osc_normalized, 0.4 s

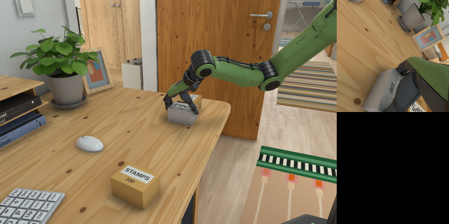R 470 -454 813, -27 -13 -95, 64 -77 -8, 95, tips 14 -13 123, 21 97 125, 4 98 126, -12 98 122. Camera 852 339 1224, -35 -83 -43, -92 39 0

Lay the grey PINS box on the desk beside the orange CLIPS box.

[0.000, 0.000, -0.003, -0.006, -0.003, 0.000, -0.71, 0.003, -0.043, -0.008, -0.001, 0.019, 0.000, -0.003, 0.016, -0.003, 0.000, 0.008, 0.000]
